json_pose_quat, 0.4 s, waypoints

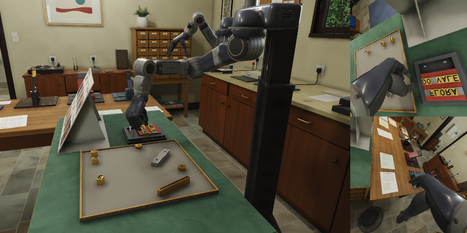R 340 -401 312, 0 0 -100, 97 -26 0, 96, tips 15 -12 123, 21 106 124, 4 106 125, -13 107 122, -28 104 102. L 463 201 80, -33 -30 -89, -66 -60 45, 9, tips 15 -30 124, 16 -64 125, 6 -43 74, -10 -40 66, -22 -39 59. Base. Camera 297 1156 446, 3 -95 -32, -100 -4 2
{"right": {"position": [0.340, -0.401, 0.312], "rotation": [0.001, 0.792, 0.610, -0.003], "gripper": 0.096, "thumb": [0.015, -0.012, 0.123], "index": [0.021, 0.106, 0.124], "middle": [0.004, 0.106, 0.125], "ring": [-0.013, 0.107, 0.122], "little": [-0.028, 0.104, 0.102]}, "left": {"position": [0.463, 0.201, 0.080], "rotation": [0.211, 0.890, -0.392, -0.093], "gripper": 0.009, "thumb": [0.015, -0.030, 0.124], "index": [0.016, -0.064, 0.125], "middle": [0.006, -0.043, 0.074], "ring": [-0.010, -0.040, 0.066], "little": [-0.022, -0.039, 0.059]}, "base": [0.000, 0.000, 0.000]}

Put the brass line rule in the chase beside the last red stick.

{"right": {"rotation": [0.002, 0.790, 0.613, -0.002]}, "left": {"position": [0.409, 0.319, 0.080], "rotation": [0.148, 0.980, -0.128, -0.022], "thumb": [0.015, -0.029, 0.124], "index": [0.015, -0.064, 0.125]}, "base": [0.000, -0.001, -0.001]}
